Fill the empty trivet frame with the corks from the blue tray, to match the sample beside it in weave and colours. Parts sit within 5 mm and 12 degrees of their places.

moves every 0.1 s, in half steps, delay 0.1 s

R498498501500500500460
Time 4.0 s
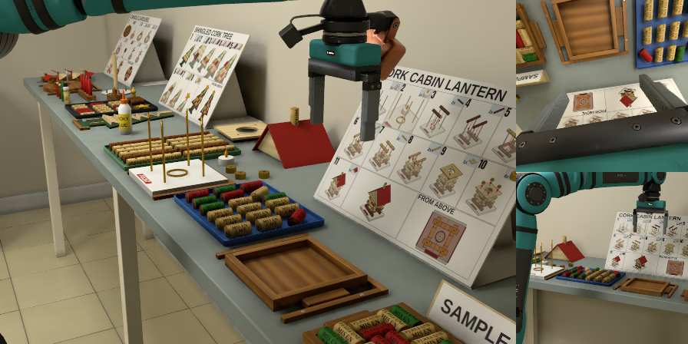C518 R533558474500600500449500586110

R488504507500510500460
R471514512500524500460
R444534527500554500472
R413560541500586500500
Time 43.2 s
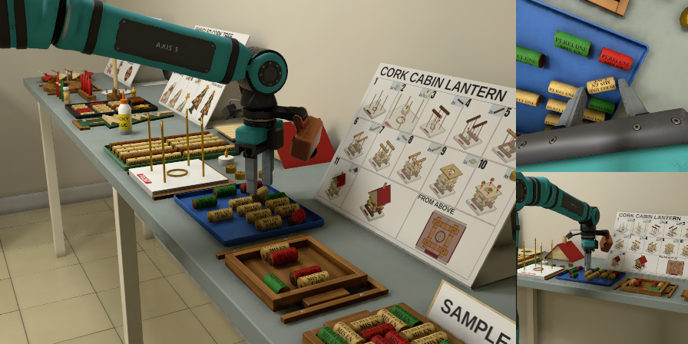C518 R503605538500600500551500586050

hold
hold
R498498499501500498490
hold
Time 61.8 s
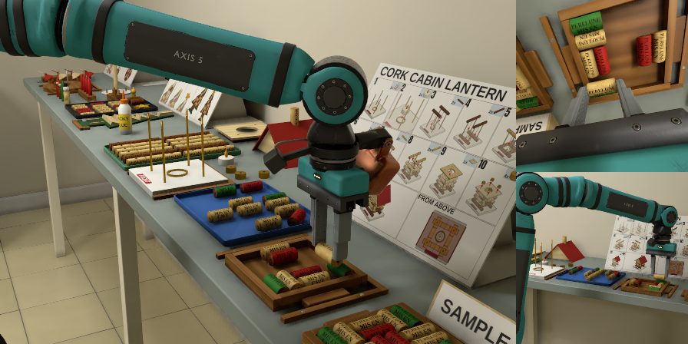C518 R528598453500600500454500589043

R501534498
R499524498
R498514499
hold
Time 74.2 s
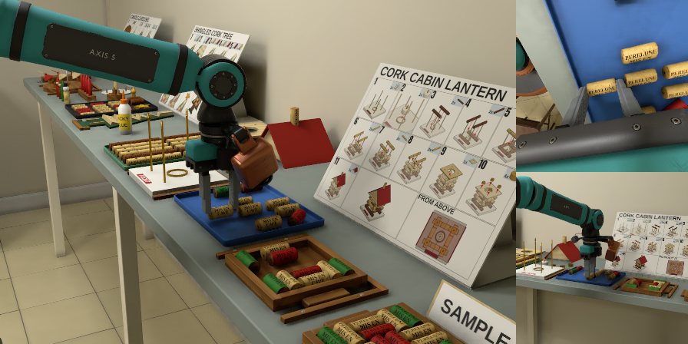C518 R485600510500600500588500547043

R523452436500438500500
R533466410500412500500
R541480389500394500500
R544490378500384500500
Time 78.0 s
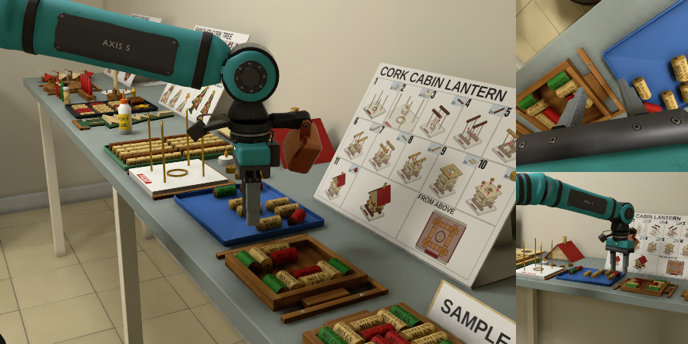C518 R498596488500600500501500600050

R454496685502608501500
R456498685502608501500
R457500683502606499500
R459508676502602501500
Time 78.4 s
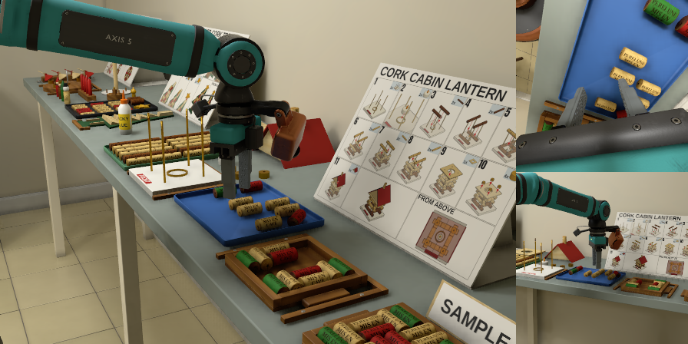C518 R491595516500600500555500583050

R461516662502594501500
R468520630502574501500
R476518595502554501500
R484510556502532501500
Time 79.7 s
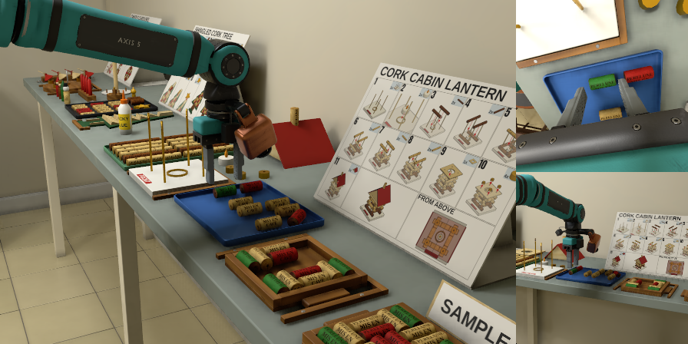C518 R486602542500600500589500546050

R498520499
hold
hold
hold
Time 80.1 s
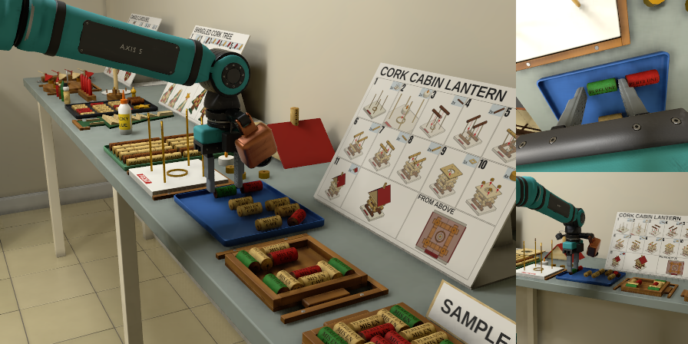C518 R486605542500600500589500546050

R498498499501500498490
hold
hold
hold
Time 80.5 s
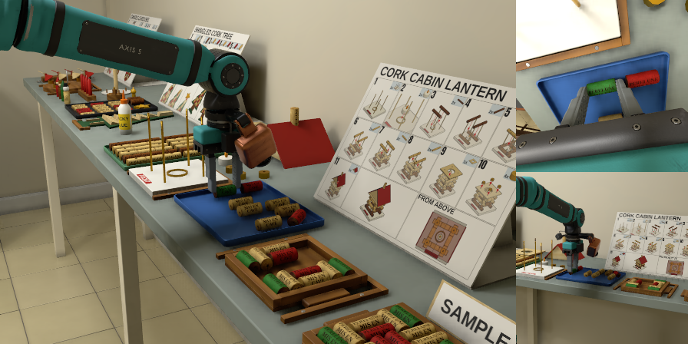C518 R486605542500600500589500546043

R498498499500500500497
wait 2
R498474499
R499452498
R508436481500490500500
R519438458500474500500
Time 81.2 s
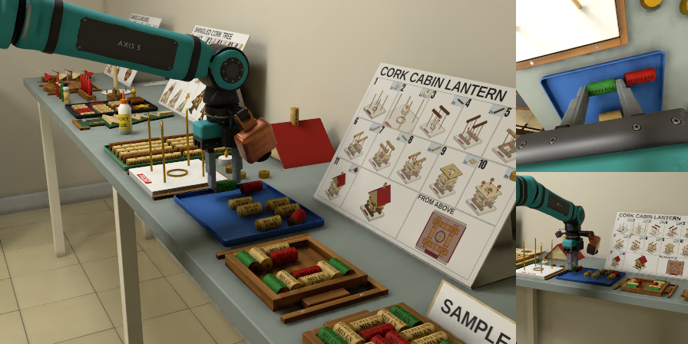C518 R486599541500600500588499548043

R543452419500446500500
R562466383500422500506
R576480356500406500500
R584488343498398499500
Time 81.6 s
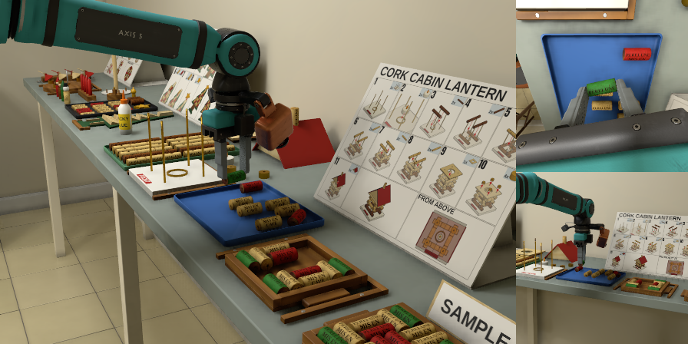C518 R494594527500600501568499574043

R585494337499394498500
R586498336499394498500
R586498336499392498500
R585500337499394498500
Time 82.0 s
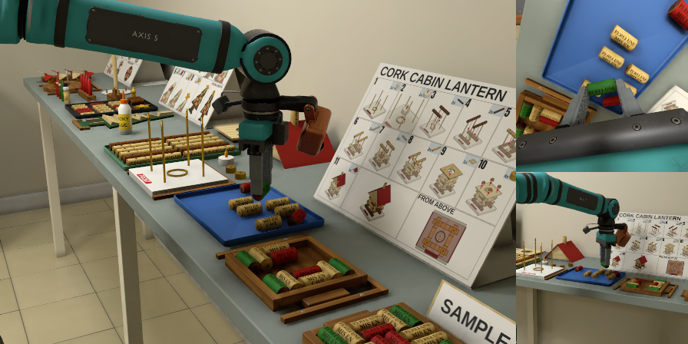C518 R507593502500600501518499598043

R581510345497398497500
R573518357497406497500
R559522386498426499500
R541518416498446499500
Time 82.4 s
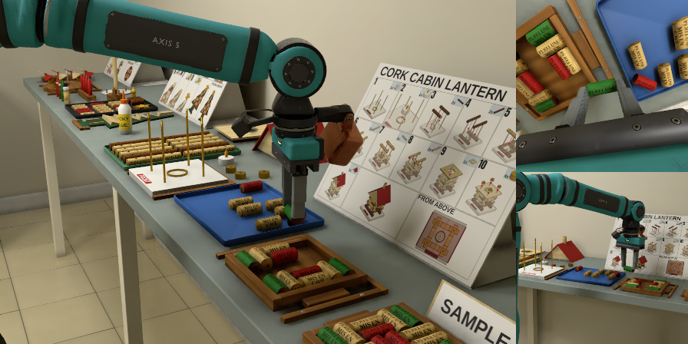C518 R519596480500600501467499595043

R523512450498468499500
hold
hold
hold
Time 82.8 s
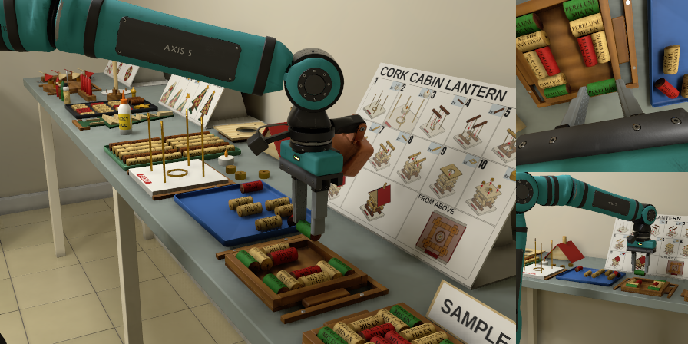C518 R522597474500600500455500589043

hold
hold
R498514501
R498530501
R498538501
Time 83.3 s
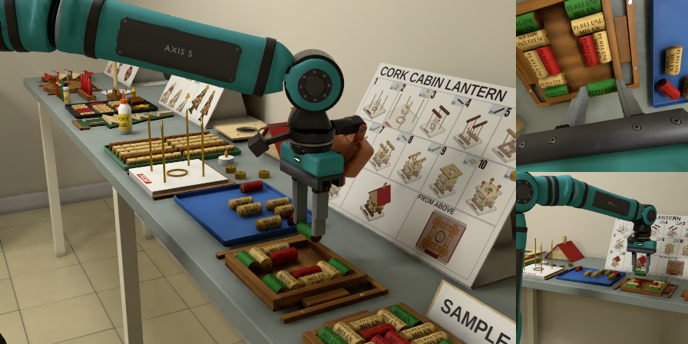C518 R522599474500600500455500589043

R497534503
R497524503
hold
R498506501
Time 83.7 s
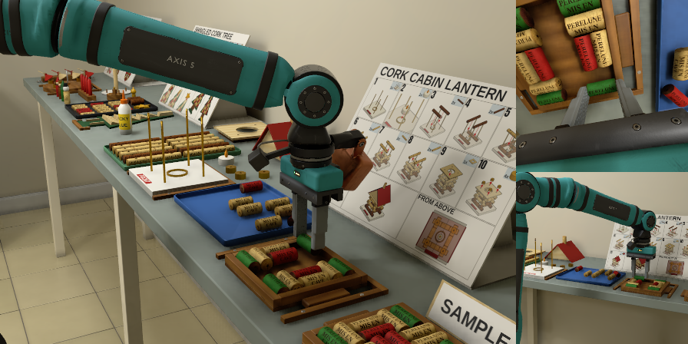C518 R522604474500600500455500589043

R498502501500500500510
R498500501500500500507
hold
hold
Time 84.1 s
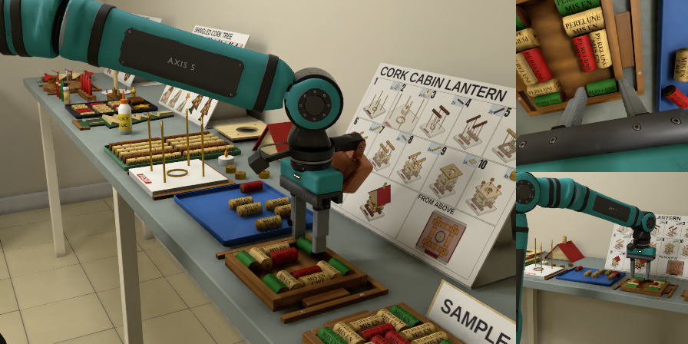C518 R522605474500600500455500589050

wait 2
R498482499
R499468502500502500500
R497454512500514500500
R493450529500532500500
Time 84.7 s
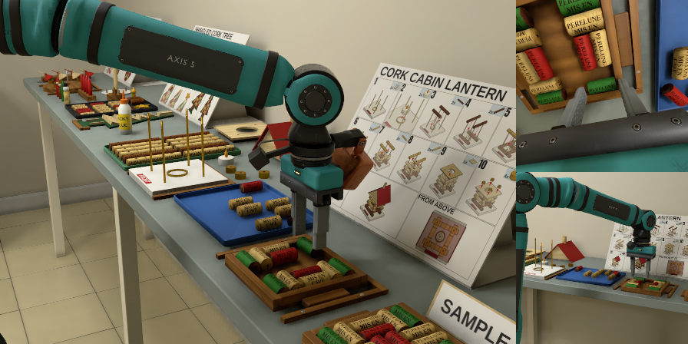C518 R522601475500600500456500590050

R489456559500564500500
R485468587500594500500
R480480609500616500500
R480488617500626500500
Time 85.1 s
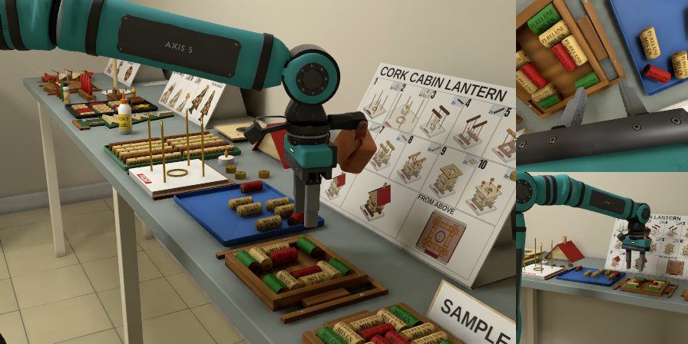C518 R521596486500600500495500600050

R479494621500630500500
R479498621500630500500
R479506615500624500500
R480514605500614500500
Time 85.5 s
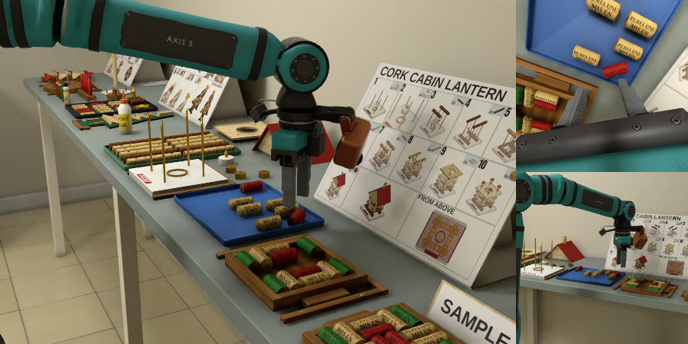C518 R518596504500600500560500580050

R484518583502590501500
R488518561502566499500
R491512537502540499500
hold
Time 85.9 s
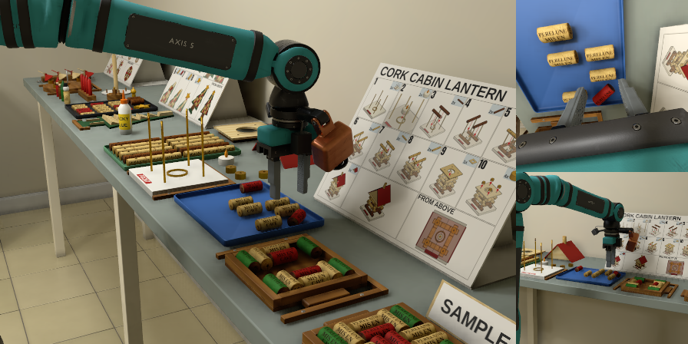C518 R516599515500600500587500549050

R496500507
R498498501500502500500
hold
hold
R500514500
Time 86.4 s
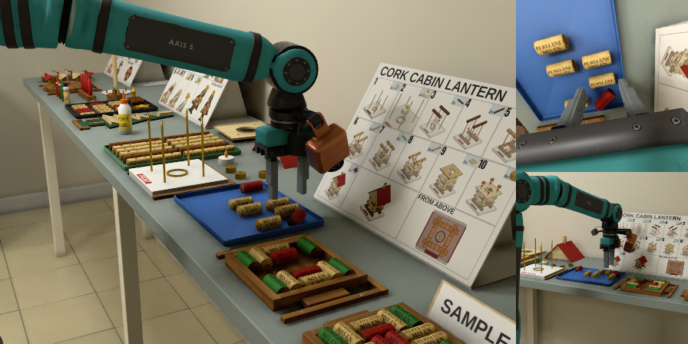C518 R516599516500600500589500546050

R499528502
R499536502
R498530501
R498518499
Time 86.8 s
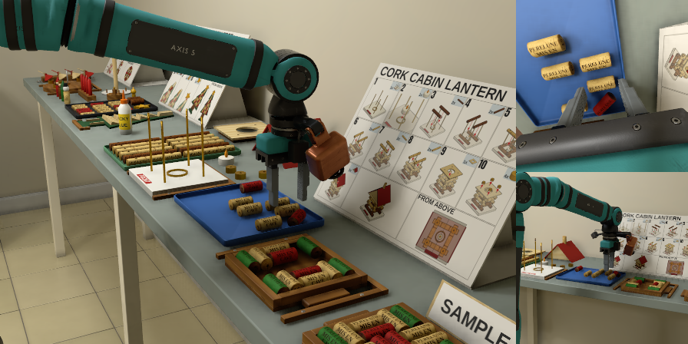C518 R516604516500600500589500546050

R496510499
hold
hold
hold
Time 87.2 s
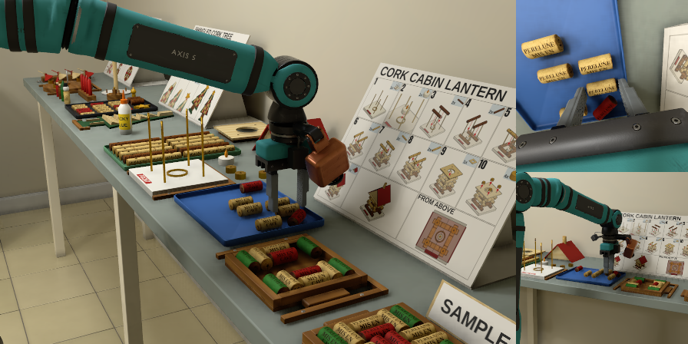C518 R516605516500600500589500546050

R498498499500500500490
hold
hold
hold
R498496501500500500497
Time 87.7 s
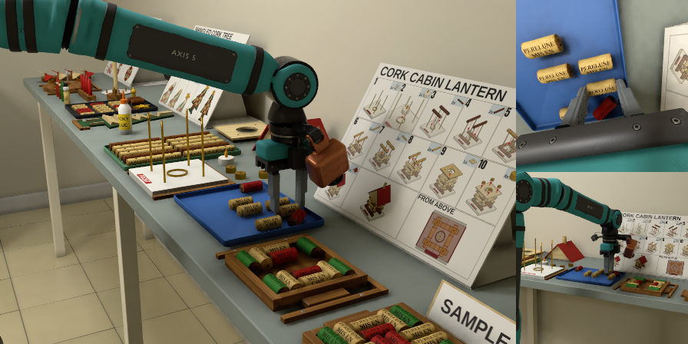C518 R516605516500600500589500546043

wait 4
R498474499
R497450497500498500500
R498436485500486500500
R497438468500468500500
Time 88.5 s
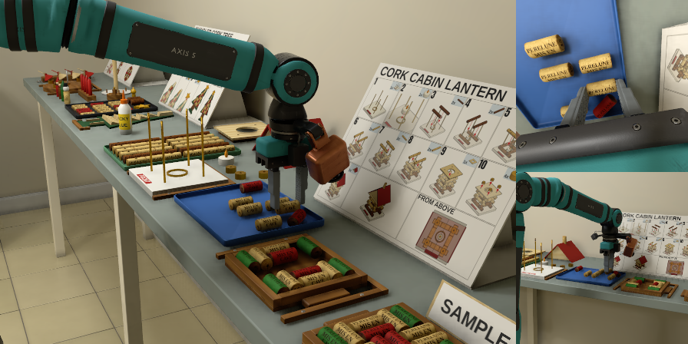C518 R516601516500600500589500546043

R500452437500434500500
R502466407500406500500
R503480384500384500500
R503488376500374500500
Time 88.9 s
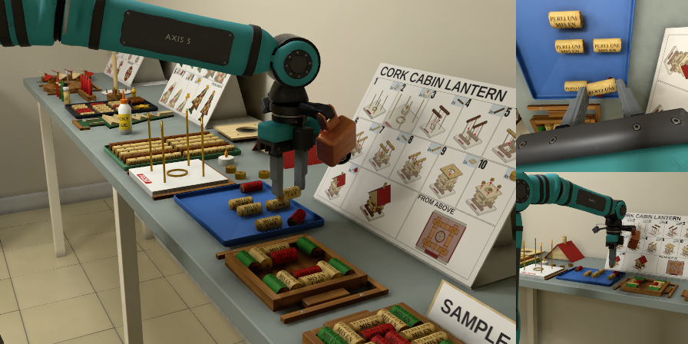C518 R516594504500600501562500579043

R504494372499370498500
R504498374499370498500
R503508378499376498500
R502516388498386499500
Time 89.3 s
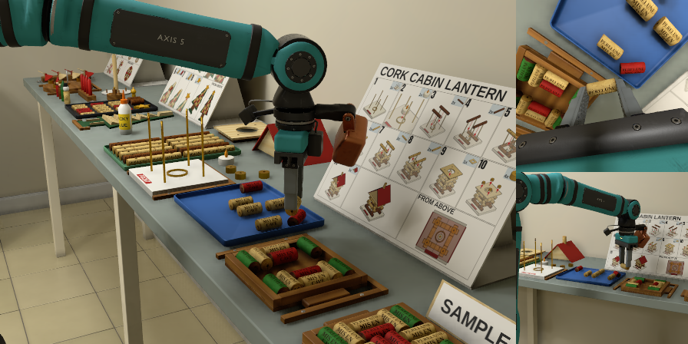C518 R517594484500600501498499600043

R501520411498410499500
R500518435498434499500
R498510464500460500500
R499504483
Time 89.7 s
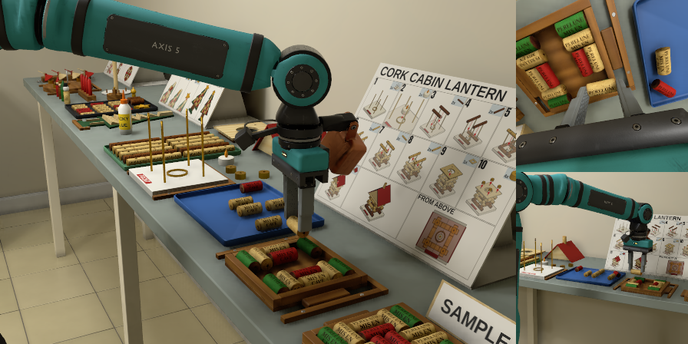C518 R518597473500600500457500590043

hold
hold
hold
hold
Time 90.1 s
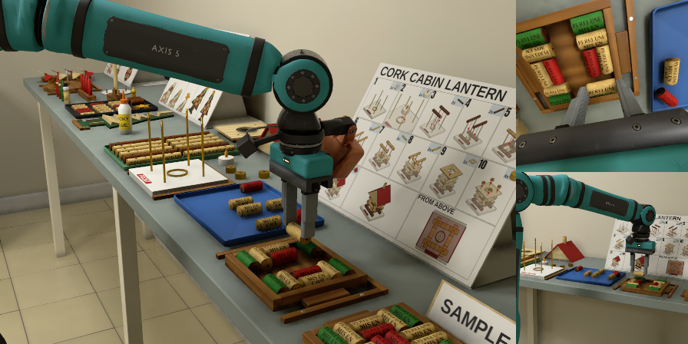C518 R518597472500600501454499589043

R496514499
R496530501
R496538501
R497534503
R497524503
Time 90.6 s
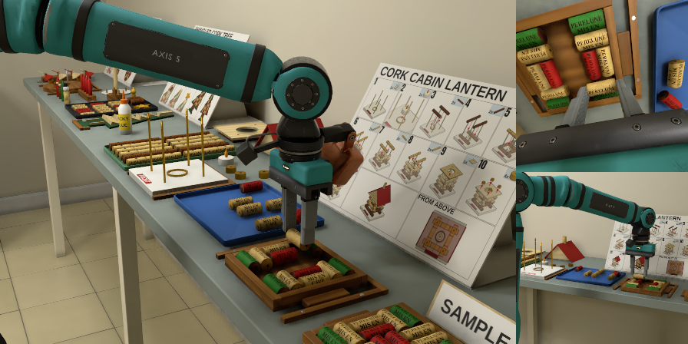C518 R518602472500600501454499589043

R498514501
hold
R498502501500500500510
R498500501500500500507
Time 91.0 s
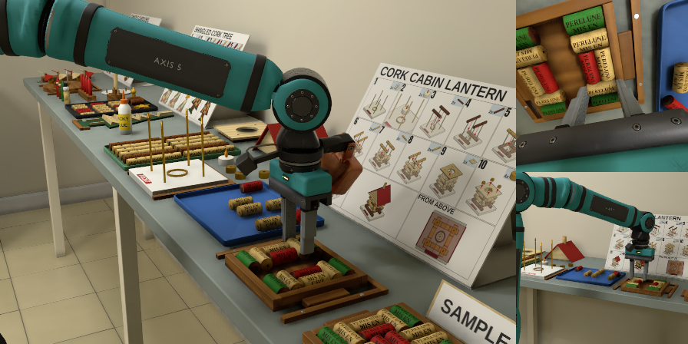C518 R518604472500600501454499589044

hold
hold
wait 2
R498482499
R498468501498502499500
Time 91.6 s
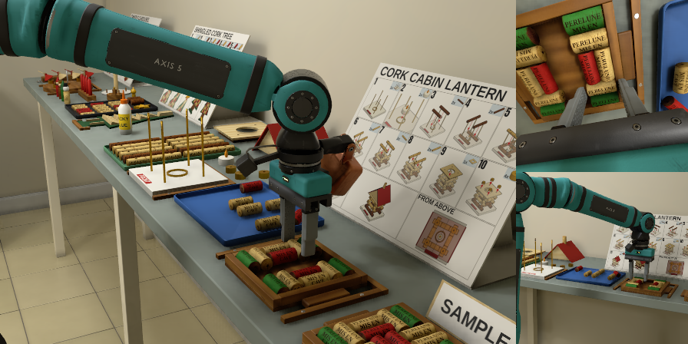C518 R518605472500600501454499589050

R492454514498516499500
R484448533500534500500
R473454565500564500500
R460466593500590500500
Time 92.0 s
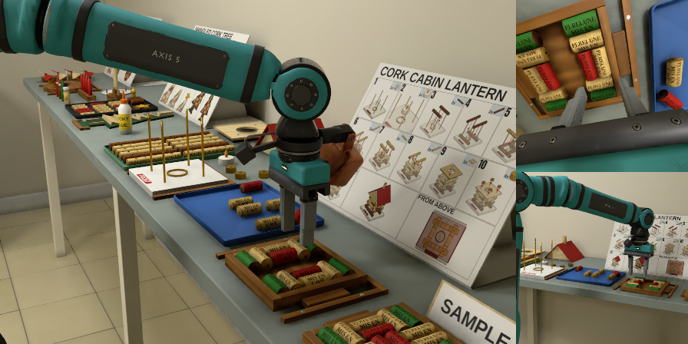C518 R517599474500600500463500593050

R450480613500610500500
R445490622500620500500
R442494625501624498500
R444496625501624498500
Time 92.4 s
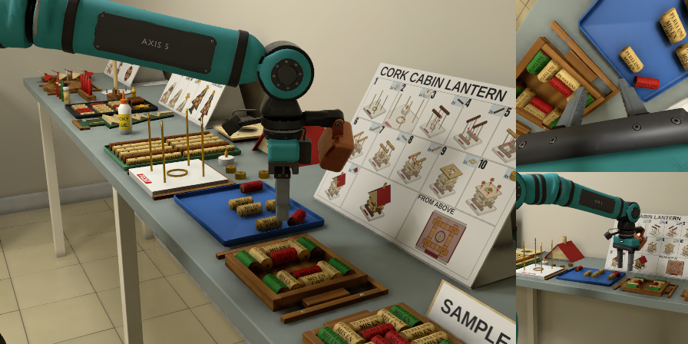C518 R510595491500600500519500598050

R445504622500620500500
R447512616502616501500
R457518596502596501500
R466518573502574501500
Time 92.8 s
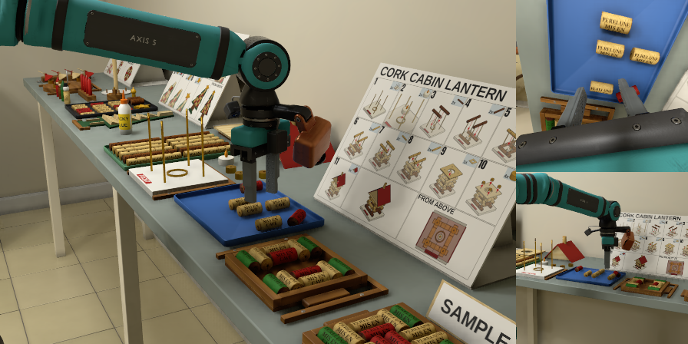C518 R501597511500600500578500563050

R478512546502546501500
R487506523502526501500
hold
hold
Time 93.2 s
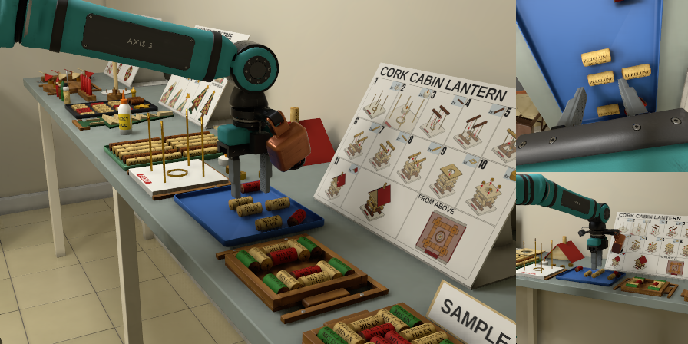C518 R499599517500600500589500546050

hold
hold
R498514499
R498530499
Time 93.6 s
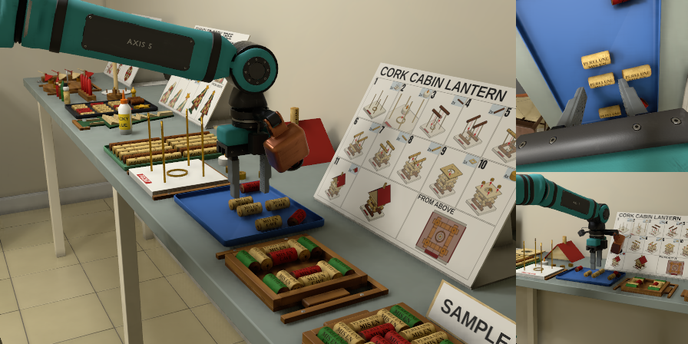C518 R499599517500600500589500546050

R498536499
R498530499
R498518499
R498510499
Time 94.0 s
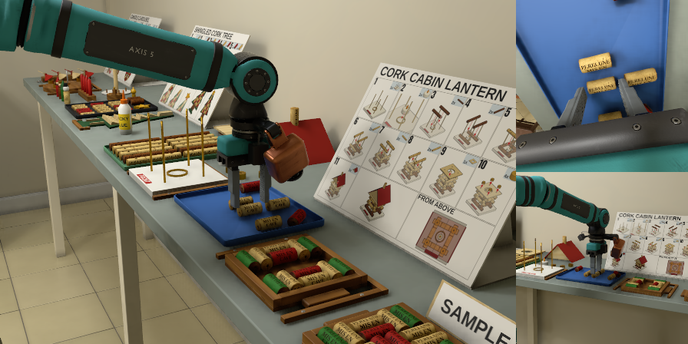C518 R499604517500600500589500546050

hold
hold
hold
R498498499500500500490
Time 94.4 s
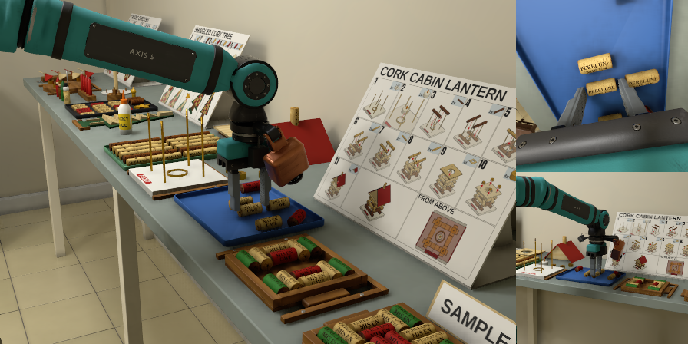C518 R499605517500600500589500546049

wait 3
R498498499500500500497
hold
hold
R498474501
R497450497
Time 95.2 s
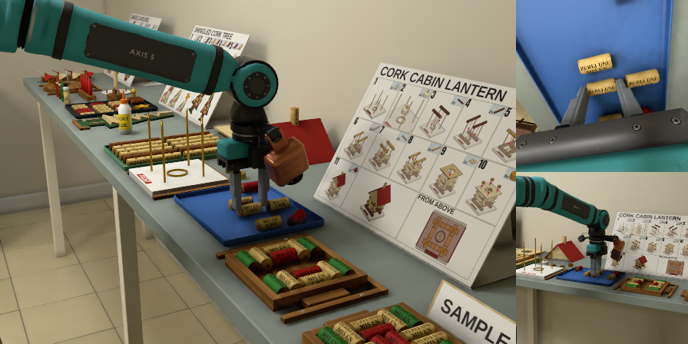C518 R499605517500600500589500546043

R498436479
R502436451
R511450405
R518466361
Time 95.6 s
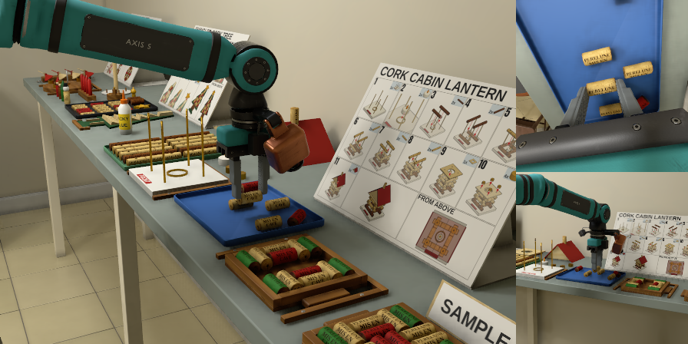C518 R499596511500600501589500546043

R521480329
R521490314498500499500
R523496309
R523500309
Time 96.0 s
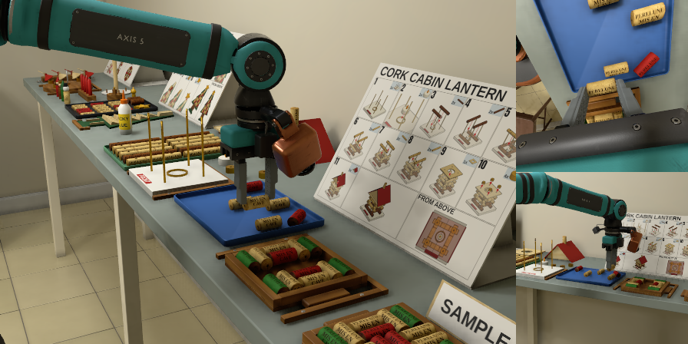C518 R503593485500600501589500546043

R521508316
R519518330
R515520365
R510520401
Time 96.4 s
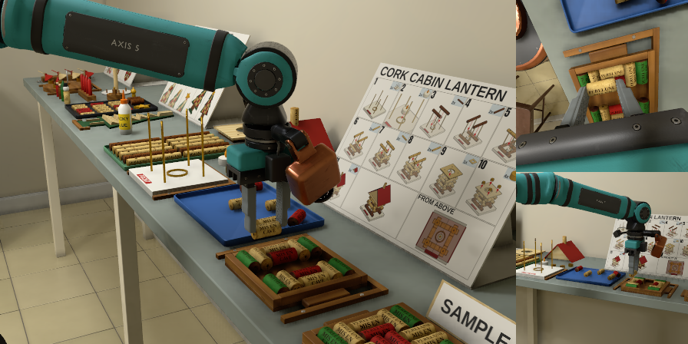C518 R506596459500600501589500546043

R505512441
hold
hold
hold
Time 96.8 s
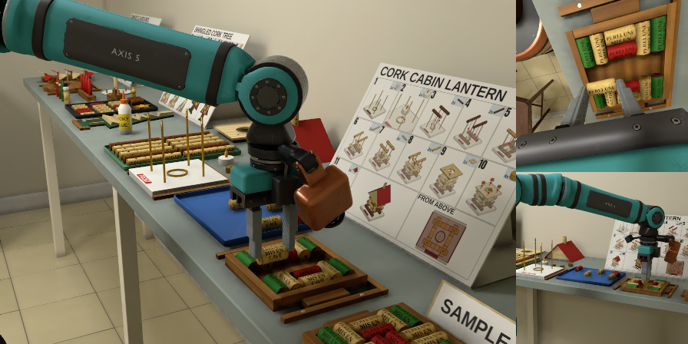C518 R507597451500600500589500546043

hold
hold
R498514501
R498530501
R498538501
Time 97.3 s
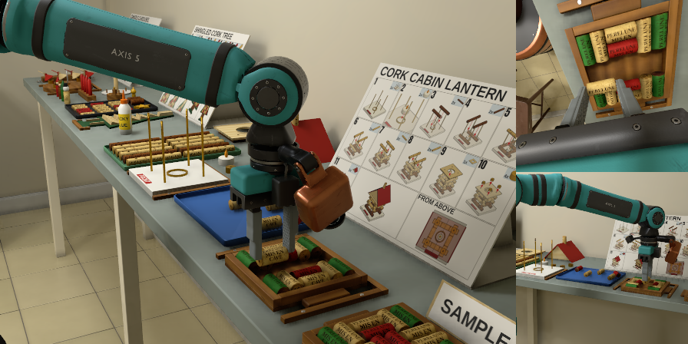C518 R507598451500600500589500546043

R496534499
R496524499
R496514499
R496508501
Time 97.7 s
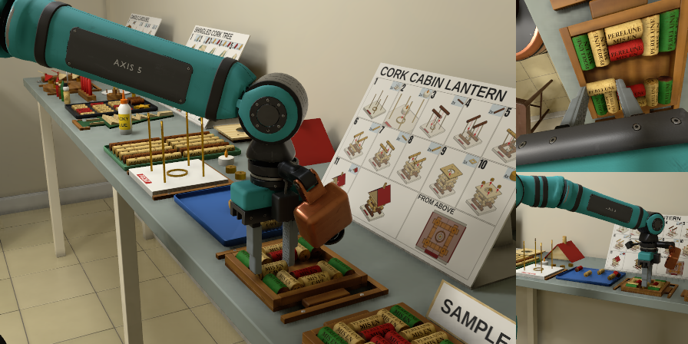C518 R507604451500600500589500546043

R496502501500500500510
R498500501500500500507
hold
hold
hold
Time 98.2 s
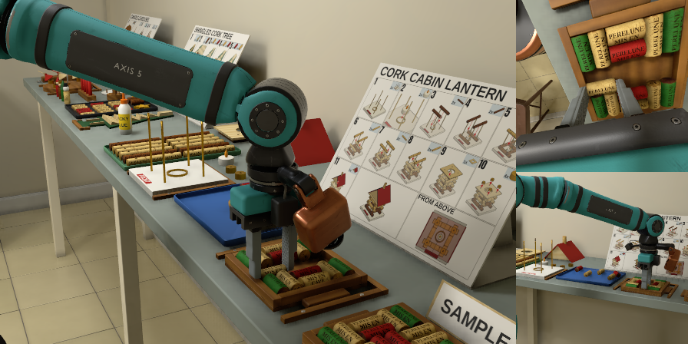C518 R507605451500600500589500546043

hold
hold
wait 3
R498482499
R499468504
